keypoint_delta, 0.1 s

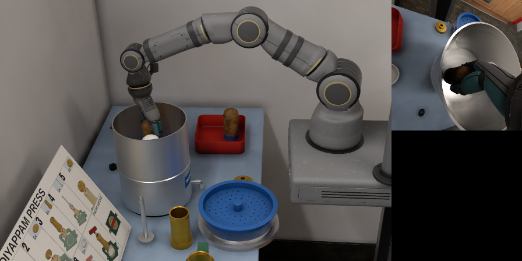R -180 842 1388, -31 88 36, 57 48 -67, 51, tips 11 35 104, 19 100 99, 3 99 104. Base. Camera 1780, -3 53 85, 100 5 0

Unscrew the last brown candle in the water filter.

R499500500507503496496495508t500499500i501506496m500508497 B500500500
